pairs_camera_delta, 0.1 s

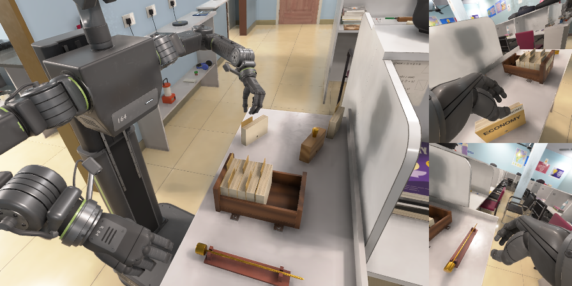R -93 173 432, 37 53 76, 83 17 -52, 16, tips 13 25 104, 20 54 105, 5 54 105, -8 34 56, -18 33 50. L 124 -117 931, -19 95 26, -65 -32 69, 16, tips 12 -24 105, 20 -53 106, 5 -53 105, -8 -34 55, -18 -33 50. Base. Camera 598, -8 -80 -59

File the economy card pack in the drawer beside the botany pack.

R: position x=+0 y=+0 z=+0 grip=+1 thumb thumb_x=+0 thumb_y=+0 thumb_z=+0 index index_x=+0 index_y=+0 index_z=+0 middle middle_x=+0 middle_y=+0 middle_z=+0 little little_x=+0 little_y=+0 little_z=+0 | L: position x=+0 y=+3 z=+2 grip=-1 thumb thumb_x=+0 thumb_y=+0 thumb_z=+0 index index_x=+0 index_y=+0 index_z=+0 middle middle_x=+0 middle_y=+0 middle_z=+0 ring ring_x=+0 ring_y=+0 ring_z=+0 little little_x=+0 little_y=+0 little_z=+0 | base forward=+0 left=+0 turn_left=+0.0
